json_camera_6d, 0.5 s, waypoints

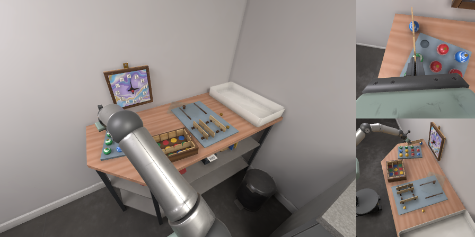R -453 63 887, -41 36 84, 73 -42 54, 3. Camera 704, 0 -78 -62
{"arm": {"position": [-0.453, 0.063, 0.887], "rotation": [-0.545, -0.833, 0.094, 0.733, -0.420, 0.535], "gripper": 0.003}}

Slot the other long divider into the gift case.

{"arm": {"position": [-0.447, 0.069, 0.882], "rotation": [-0.543, -0.833, 0.107, 0.742, -0.416, 0.525], "gripper": 0.000}}
